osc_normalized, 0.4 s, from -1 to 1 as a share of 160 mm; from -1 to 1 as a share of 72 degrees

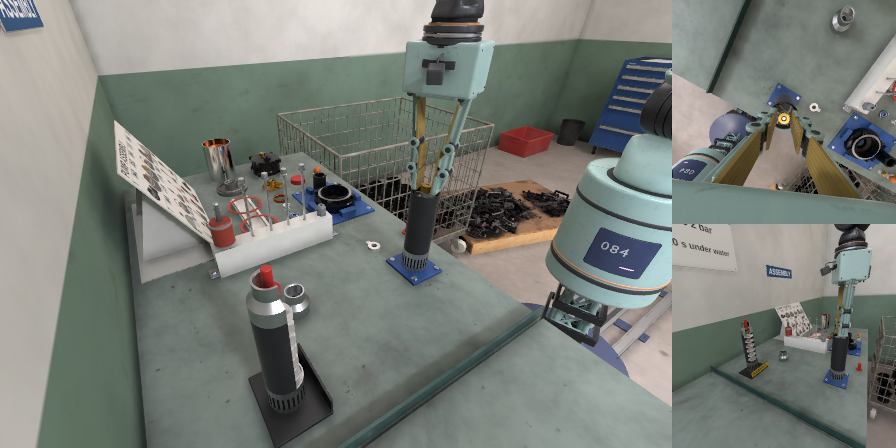R 552 -389 233, 0 0 -100, 5 -100 0, 28. Base. Camera 1116 -163 508, -64 -53 -55, -63 78 -1

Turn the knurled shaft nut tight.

[0.000, 0.000, 0.000, -0.001, 0.000, 0.489, 0.68, 0.000, 0.000, 0.000]
